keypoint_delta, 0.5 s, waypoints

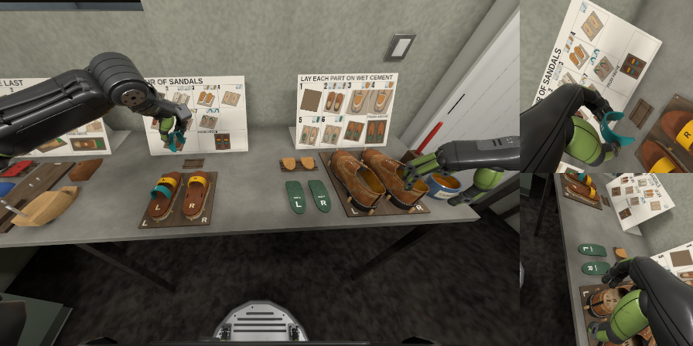R 357 284 223, 0 100 1, -82 -1 57, 61, tips 15 8 124, 24 85 125, 7 85 125, -10 40 66, -22 40 59. L -254 293 435, -30 95 9, -25 1 -97, 38, tips 14 -21 124, 24 -75 126, 6 -73 126, -10 -43 56, -22 -42 51. Base. Head 0 46. Camera 1390, 0 72 70, 100 0 0

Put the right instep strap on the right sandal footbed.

R502501501503500498496500503t500500500i500500500m500501500r500500500l500500500 L502500501504500515496500486t501489498i500507499m500503499r500500500l501500501 B482519521
